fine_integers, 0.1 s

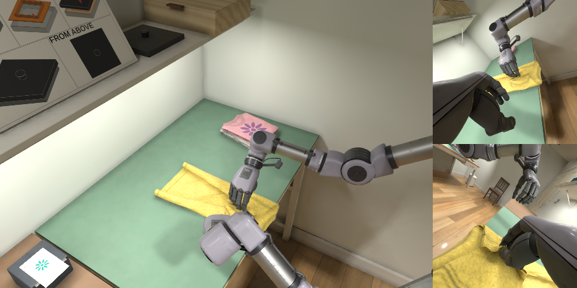R 601 7 43, -2 24 -97, -6 97 24, 0, tips 15 46 121, 21 59 125, 5 56 125, -11 52 122, -29 53 109. L 554 224 128, 9 -15 -99, -50 85 -17, 34, tips 15 -22 124, 23 -71 125, 5 -72 125, -13 -72 122, -33 -72 110. Base. Camera 262 749 938, 41 -67 -61, -85 -53 1
60073,699,4306,904,-31077,-3823,0,1531,4582,12110,2150,5904,12546,500,5632,12518,-1119,5195,12174,-2928,5285,10929,55354,22436,12755,-8127,29749,-2574,3425,1491,-2215,12419,2267,-7129,12498,500,-7151,12497,-1297,-7165,12179,-3332,-7213,10968,0,0,0

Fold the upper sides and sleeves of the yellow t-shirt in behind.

60041,1244,4101,905,-31104,-3632,0,1825,6559,11113,2048,4188,11841,500,4860,12208,-1143,5253,12170,-2986,5361,10931,55373,22453,12773,-8126,29749,-2575,3420,1501,-2207,12421,2301,-7132,12497,500,-7157,12493,-1334,-7168,12176,-3298,-7175,10967,3,0,0
